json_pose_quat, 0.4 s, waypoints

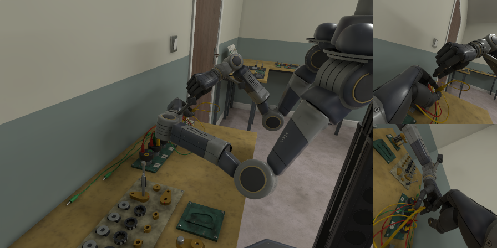R 525 -38 1031, 56 19 -80, 14 94 32, 8, tips 15 30 124, 15 63 125, 6 44 74, -10 40 66, -22 39 60. L 517 -15 992, -34 -83 -45, -71 54 -46, 0, tips 16 -36 124, 16 -57 125, 7 -45 63, -10 -43 56, -22 -42 51. Base. Camera 251 841 1333, 28 -87 -40, -94 -34 6
{"right": {"position": [0.525, -0.038, 1.031], "rotation": [0.282, 0.117, 0.943, 0.134], "gripper": 0.008, "thumb": [0.015, 0.030, 0.124], "index": [0.015, 0.063, 0.125], "middle": [0.006, 0.044, 0.074], "ring": [-0.010, 0.040, 0.066], "little": [-0.022, 0.039, 0.060]}, "left": {"position": [0.517, -0.015, 0.992], "rotation": [0.343, 0.269, -0.807, 0.397], "gripper": 0.000, "thumb": [0.016, -0.036, 0.124], "index": [0.016, -0.057, 0.125], "middle": [0.007, -0.045, 0.063], "ring": [-0.010, -0.043, 0.056], "little": [-0.022, -0.042, 0.051]}, "base": [0.000, 0.000, 0.000]}

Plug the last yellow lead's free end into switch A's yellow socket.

{"right": {"position": [0.523, -0.039, 1.032], "rotation": [0.282, 0.117, 0.942, 0.135], "little": [-0.021, 0.039, 0.060]}, "left": {"position": [0.515, -0.017, 0.993], "rotation": [0.343, 0.269, -0.808, 0.397], "thumb": [0.018, -0.047, 0.120], "index": [0.018, -0.047, 0.122], "little": [-0.021, -0.042, 0.051]}, "base": [0.020, 0.042, 0.000]}
